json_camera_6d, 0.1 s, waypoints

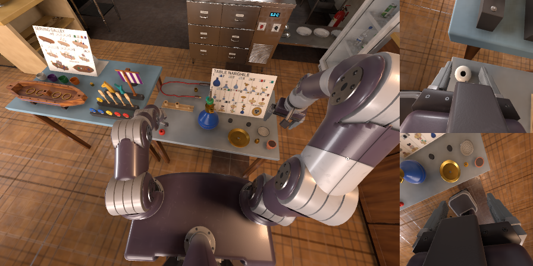R 334 -49 643, 5 37 93, 92 35 -19, 94. L -366 -37 1027, -62 30 72, 15 -86 49, 66. Base. Camera 933, 0 -49 -87
{"right": {"position": [0.334, -0.049, 0.643], "rotation": [0.397, -0.860, 0.322, 0.916, 0.350, -0.195], "gripper": 0.094}, "left": {"position": [-0.366, -0.037, 1.027], "rotation": [-0.766, -0.413, -0.493, 0.152, -0.861, 0.486], "gripper": 0.066}, "base": [0.000, 0.000, 0.000]}

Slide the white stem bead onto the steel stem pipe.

{"right": {"position": [0.335, -0.049, 0.643], "rotation": [0.396, -0.859, 0.325, 0.916, 0.348, -0.198], "gripper": 0.094}, "left": {"position": [-0.366, -0.025, 1.049], "rotation": [-0.768, -0.422, -0.482, 0.170, -0.860, 0.481], "gripper": 0.066}, "base": [0.000, 0.000, 0.000]}
